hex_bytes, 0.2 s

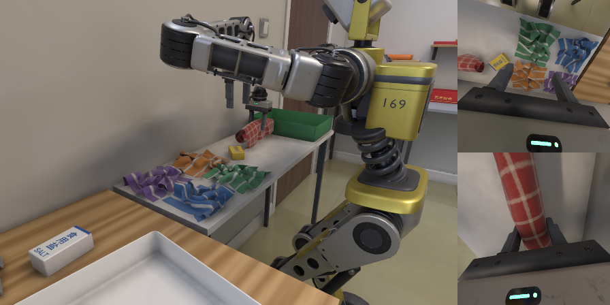R 132 338 1237, -3 100 2, -83 -4 55, 49. L 31 161 868, 0 100 0, -58 0 -82, 79. Base. Camera 413, 0 35 94, 100 -1 0

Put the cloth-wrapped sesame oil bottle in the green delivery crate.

7617846938D27F16D29B480080080080080080048E800800800
